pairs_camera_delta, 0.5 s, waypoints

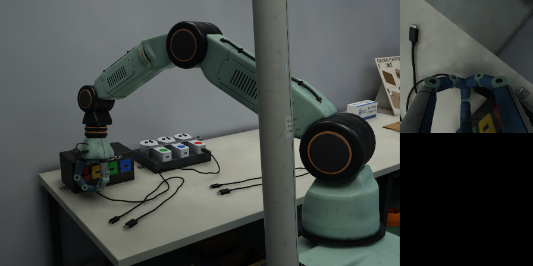R -283 159 1193, -3 100 9, -66 -9 75, 0, tips 0 -5 133, 7 2 133, -6 2 133. Base. Camera 525, 1 -96 -29

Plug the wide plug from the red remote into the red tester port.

position x=-3 y=-21 z=+3 grip=+32 thumb thumb_x=+0 thumb_y=+23 thumb_z=-24 index index_x=-31 index_y=-15 index_z=-39 middle middle_x=+30 middle_y=-15 middle_z=-38 | base forward=+0 left=+0 turn_left=+0.0
